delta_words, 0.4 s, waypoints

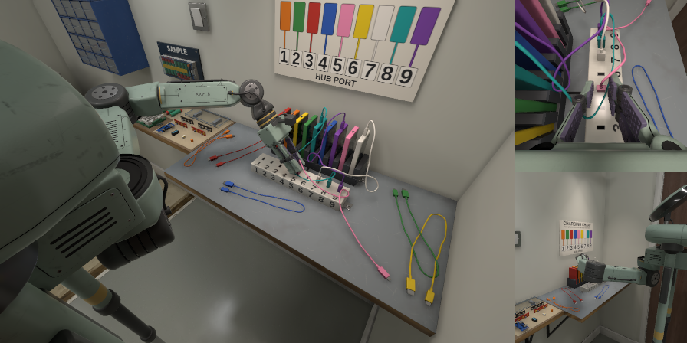R 99 464 552, 53 75 -39, -59 0 -81, 24. Base. Camera 534, -3 66 75, 100 4 0

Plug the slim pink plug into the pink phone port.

R left 17 up 16 away 11 tipaway 1 tipleft 1 open 1 B500500500
